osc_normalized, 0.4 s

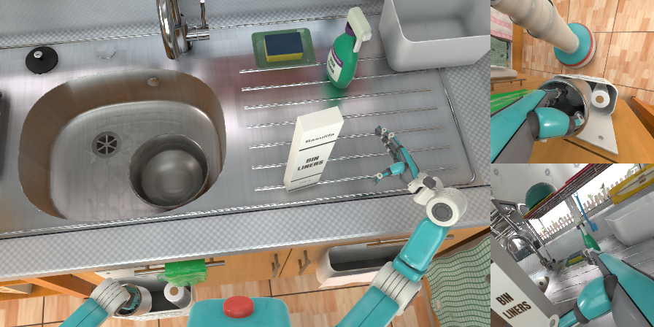R 419 -292 887, 29 95 -7, 96 -30 0, 63, tips 10 -25 70, 14 87 70, 2 88 71, -8 88 69, -21 83 54. L 254 279 569, 36 56 -75, 27 70 66, 46, tips 14 -32 78, 15 -82 76, 4 -94 74, -9 -86 74, -14 -25 36. Camera 102 -11 1676, 38 -4 -92, -11 -99 0

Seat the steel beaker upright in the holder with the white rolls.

[0.000, 0.000, 0.000, 0.000, 0.000, 0.000, -1.00, 0.000, 0.000, 0.000, 0.000, 0.000, 0.000, 0.000, 0.000, 0.000, 0.000, 0.000, 0.000, 0.000, 0.000, 0.000, 0.050, -0.095, -0.128, 0.028, -0.059, -0.061, -1.00, 0.000, 0.000, 0.000, 0.000, 0.000, 0.000, 0.000, 0.000, 0.000, 0.000, 0.000, 0.000, 0.000, 0.000, 0.000]
